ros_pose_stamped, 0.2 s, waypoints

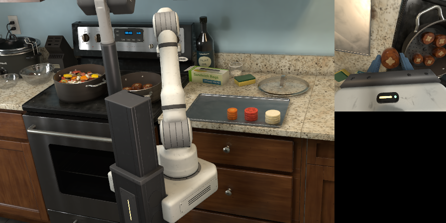R 440 383 165, -1 0 -100, -63 78 0, 53. Base. Camera -996 -1084 923, 62 66 -43, 69 -71 -10
pose: {position: {x: 0.4395, y: 0.3833, z: 0.1653}, orientation: {x: 0.332, y: -0.943, z: 0.000, w: 0.004}}
gripper: {position: 0.0529}
base: {forward: 0.0000, left: 0.0000, turn_left: 0.000}

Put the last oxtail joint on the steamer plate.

pose: {position: {x: 0.3938, y: 0.4696, z: 0.1542}, orientation: {x: 0.333, y: -0.943, z: -0.002, w: 0.001}}
gripper: {position: 0.0496}
base: {forward: 0.0012, left: 0.0000, turn_left: 0.000}
